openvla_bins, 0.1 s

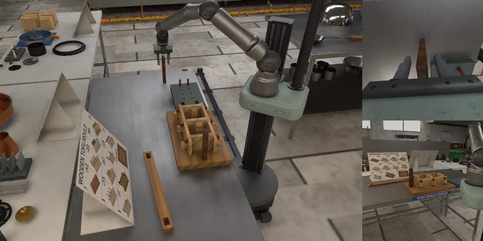R -110 -361 1833, 0 79 61, 98 -11 14, 50. Base. Camera 969, -1 -79 -61

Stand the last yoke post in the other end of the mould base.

128 128 128 128 128 128 23 128 128 128
